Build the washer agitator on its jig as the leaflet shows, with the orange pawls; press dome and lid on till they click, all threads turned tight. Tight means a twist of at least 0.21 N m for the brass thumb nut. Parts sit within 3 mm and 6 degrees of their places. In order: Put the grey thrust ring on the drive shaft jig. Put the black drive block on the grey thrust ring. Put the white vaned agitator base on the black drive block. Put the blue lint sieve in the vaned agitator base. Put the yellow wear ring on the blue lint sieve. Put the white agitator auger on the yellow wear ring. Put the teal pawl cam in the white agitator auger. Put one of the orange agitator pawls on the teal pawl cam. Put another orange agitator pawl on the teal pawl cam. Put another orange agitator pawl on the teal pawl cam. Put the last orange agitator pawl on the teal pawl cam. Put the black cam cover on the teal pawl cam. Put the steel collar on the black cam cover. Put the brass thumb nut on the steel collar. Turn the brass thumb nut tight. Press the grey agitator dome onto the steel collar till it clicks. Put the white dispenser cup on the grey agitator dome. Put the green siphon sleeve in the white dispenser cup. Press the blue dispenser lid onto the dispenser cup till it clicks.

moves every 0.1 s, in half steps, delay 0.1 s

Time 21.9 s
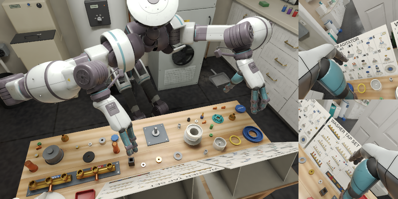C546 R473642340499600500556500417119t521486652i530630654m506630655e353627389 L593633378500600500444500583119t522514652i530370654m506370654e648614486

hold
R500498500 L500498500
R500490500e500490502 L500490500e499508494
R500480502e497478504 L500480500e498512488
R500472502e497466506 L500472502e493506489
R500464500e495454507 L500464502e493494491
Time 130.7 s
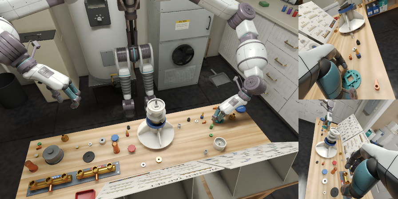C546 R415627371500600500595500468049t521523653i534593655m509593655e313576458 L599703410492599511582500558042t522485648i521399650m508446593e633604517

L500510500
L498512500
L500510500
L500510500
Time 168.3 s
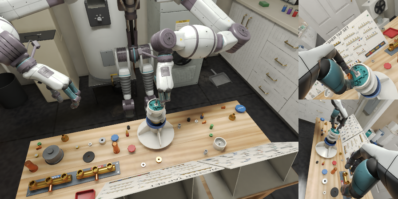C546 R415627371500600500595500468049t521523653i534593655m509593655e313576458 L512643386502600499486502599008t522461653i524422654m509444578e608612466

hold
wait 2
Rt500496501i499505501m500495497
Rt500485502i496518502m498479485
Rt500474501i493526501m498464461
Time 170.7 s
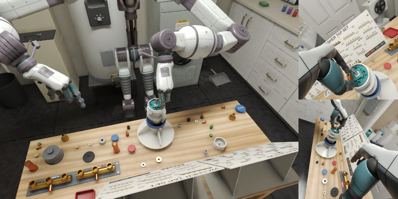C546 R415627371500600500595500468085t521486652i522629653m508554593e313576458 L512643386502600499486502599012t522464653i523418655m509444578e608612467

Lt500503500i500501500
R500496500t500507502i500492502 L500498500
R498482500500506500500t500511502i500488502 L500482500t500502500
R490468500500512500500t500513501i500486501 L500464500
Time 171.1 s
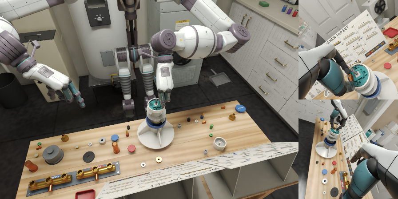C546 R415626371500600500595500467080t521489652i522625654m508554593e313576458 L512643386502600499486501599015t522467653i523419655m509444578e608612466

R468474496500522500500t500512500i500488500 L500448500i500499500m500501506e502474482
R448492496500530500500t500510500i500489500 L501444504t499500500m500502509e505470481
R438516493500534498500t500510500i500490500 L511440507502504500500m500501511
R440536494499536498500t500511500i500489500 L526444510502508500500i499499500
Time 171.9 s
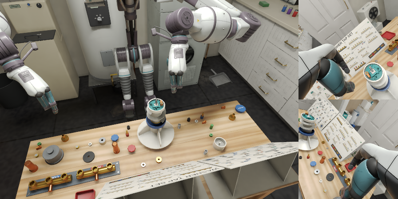C546 R396632369501600500570499428037t521517653i522595655m508554593e306554471 L527624391502600499501501600016t521467653i523417655m509446592e620600474

R462542497500538500500t500509500i501490500 L599496534501536502500
R462544495498540500500t500510500i500496500 L593498531501536502500
R464544496498540501500t500501500i499500500 L592502530501538502500
R468544496500538502500t501507499i501491499m500500499 L593502531501538502500m500500501
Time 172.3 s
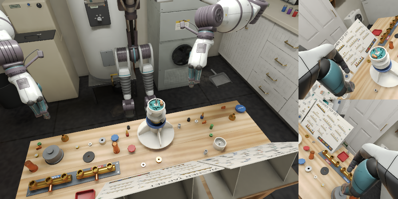C546 R387641368501600499543498410021t521528653i522586655m508554592e305549474 L550624399501600499531500595016t521467653i523417655m509446592e637585506

R470542497500538502500t500501500i500499500m500501500 L596502529501538502500
R468542496498538501500t500504500i500499500 L598506530501538502500
R468542495498538501500t500509499i501493499m500501500 L600508530501536502500
R468544495500540502500t501519495i503481495m500500496 L602508530502534500500
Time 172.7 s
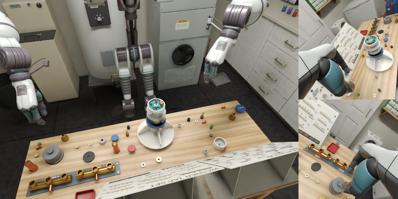C546 R381649367501600498520498402018t522531653i523584654m508555592e305550474 L567624405501600499553500585015t521467653i523417655m509446593e641577520

R468544495500540502500t499500500i500501500m500500501 L596510529502530500500
R470544497500540502500t500494501 L585512524502522500500
R470544495500538502500i498513503m500500502 L563512519502514500500
R468546495500538502500m500500501 L540510512502508500500
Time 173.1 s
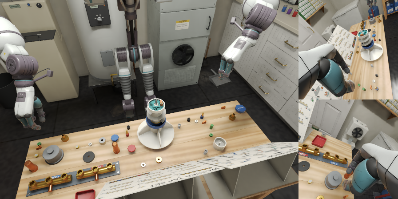C546 R373659366501600498488498401014t522533653i523582654m508555593e306556472 L588626411500600499570500572016t521467653i523417655m509446593e643569534

R468548496500540502500 L519506505
R468548496500540502500
R468550495499538504500
R468552495499538504500
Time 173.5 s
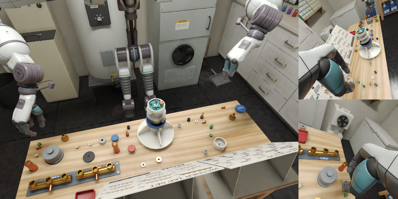C546 R366669366499600497460497408016t522532653i523584655m508555593e307565469 L590627412500600500571500571016t521467653i523417655m509446593e643568535

R468554496500540502500
R466556496500540502500
R462564495500540502500
R462570495500538502500
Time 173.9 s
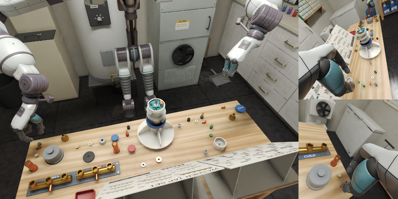C546 R358681365498600497436496424016t522532653i523584655m508555593e309577466 L590627412500600500570500571016t521467653i523417655m509446593e643568535

R466572494501532502500
R474570496501526502500e521554482
R486558499500516502500
R496542499
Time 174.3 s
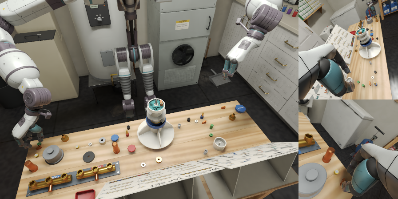C546 R352694364497600498423497437016t522532653i523584655m508555593e312586464 L590627412500600500570500571016t521467653i523417655m509446593e643568535

R500524502
hold
hold
hold
R497506503500504500500
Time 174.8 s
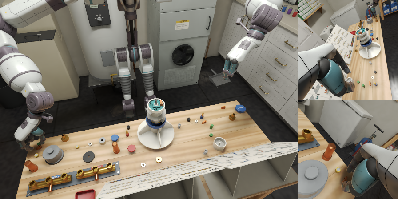C546 R352698364497600497422496437016t522532653i523584655m508555593e314589463 L590627412500600500570500571016t521467653i523417655m509446593e643568535

R493514504500508500500
R490520506500510500500
R491524504500510500500
R495524503 L500500500
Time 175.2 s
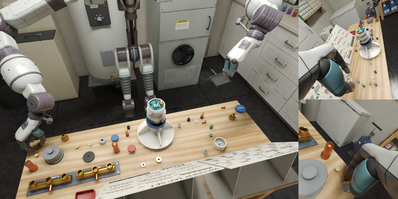C546 R351701365497600497419496442016t522532653i523584655m508555593e315592463 L590627412500600500570500571016t521467653i523417655m509446593e643568535

R500522502
R500512500
R500504500
Rt500503500i500497500
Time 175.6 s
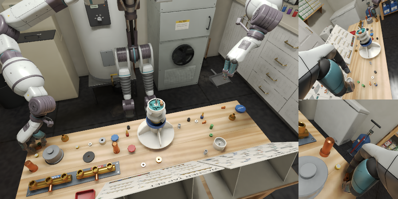C546 R350705365497600498418496443016t521532653i523584655m508555593e315594463 L590627412500600500570500571016t521467653i523417655m509446593e643568535

Rt500504500i500496500
Ri500496500
Rt500504500i501495500
Rt500504500i501495500
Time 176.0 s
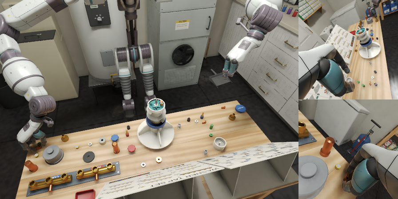C546 R351705365497600498418496443013t521534653i523580655m508555593e315594463 L590627412500600500570500571016t521467653i523417655m509446593e643568535

Rt500504500
Rt500501500i499500500
Rt500506499i500495499m500500499
Rt501512497i501490497m500499496
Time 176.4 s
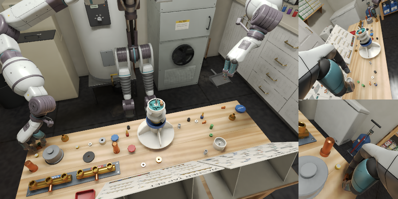C546 R351704365497600498418496443011t521535654i523577655m508555593e315594463 L590627412500600500570500571016t521467653i523417655m509446593e643568535

Rt501516496i502486496
Rm500500496
Rt501516496i502486496m500500496
Rm500500496
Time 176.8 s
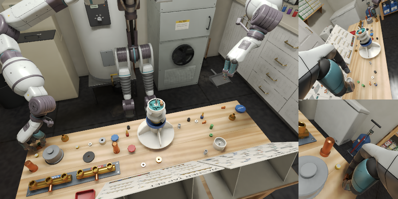C546 R351705365497600498418496443008t521536653i524575655m508554589e315594463 L590627412500600500570500571016t521467653i523417655m509446593e643568535

Rm500500496
Rm500500496
hold
Rm500500496
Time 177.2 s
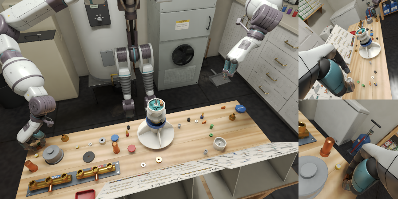C546 R351705365497600498418496443008t521536653i524575655m508554584e315594463 L590627412500600500570500571016t521467653i523417655m509446593e643568535

R498496500
R498482500
R504468499500498502500m500501498
R518460502500494502500
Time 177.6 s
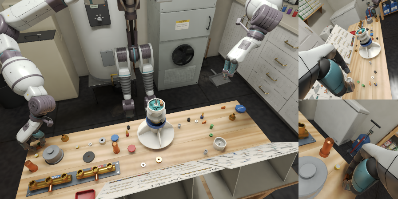C546 R350702365497600497418496443008t521536653i524575655m509554580e315592463 L590627412500600500570500571016t521467653i523417655m509446593e643568535

R542456506502488500500
R567450506502478500500
R585448506500470500500
R593448508500466500500
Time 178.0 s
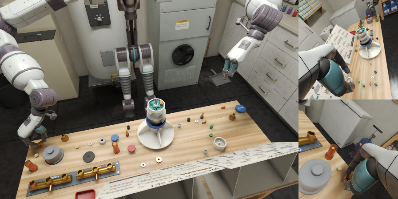C546 R359694366496600497424495436008t521536653i524575655m509555579e314589463 L590627412500600500570500571016t521467653i523417655m509446593e643568535

R593450508500462500500
R590454509500462498500
R586458510500462498500e500488492
R583460507500460498500
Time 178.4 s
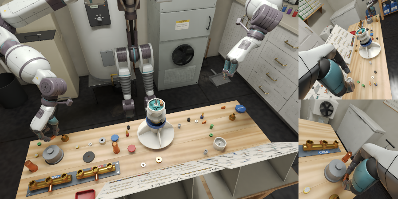C546 R381682368497600496446495416008t521536653i524575655m509555579e314587462 L590627412500600500570500571016t521467653i523417655m509446593e643568535

R579460506500460498500
R575464506500460498500
R573464505500462498500
R572466507500462498500
